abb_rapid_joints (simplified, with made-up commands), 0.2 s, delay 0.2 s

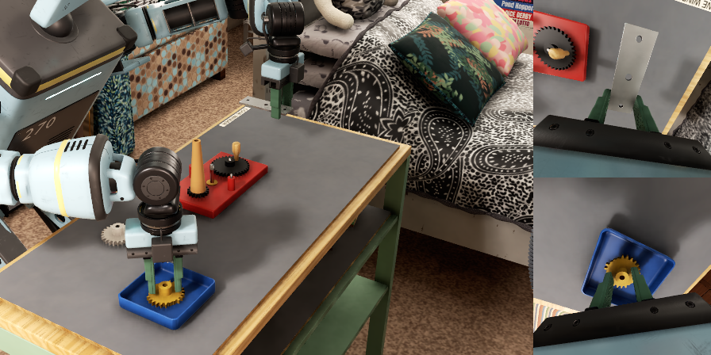R joints 133 39 -95 71 -84 91 -96, 640 -306 838, 0 0 -100, 79 61 0, 31. L joints 146 42 -98 91 -75 96 -132, 561 247 921, -1 0 -100, 1 100 0, 39. Torso joints 268. Base. Camera 1229 -1043 1592, -41 76 -50, 87 49 2
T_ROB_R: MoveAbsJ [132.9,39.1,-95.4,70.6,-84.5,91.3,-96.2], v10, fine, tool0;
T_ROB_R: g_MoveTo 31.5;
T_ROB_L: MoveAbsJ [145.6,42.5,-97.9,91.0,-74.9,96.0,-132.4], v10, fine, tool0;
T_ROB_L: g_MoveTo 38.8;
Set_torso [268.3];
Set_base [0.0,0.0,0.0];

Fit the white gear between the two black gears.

T_ROB_R: MoveAbsJ [134.7,39.2,-94.7,70.9,-83.8,93.4,-95.3], v150, fine, tool0;
T_ROB_L: MoveAbsJ [145.6,42.5,-97.9,91.0,-74.9,96.1,-132.4], v10, fine, tool0;
T_ROB_L: g_MoveTo 29.3;
Set_base [0.1,0.0,0.0];
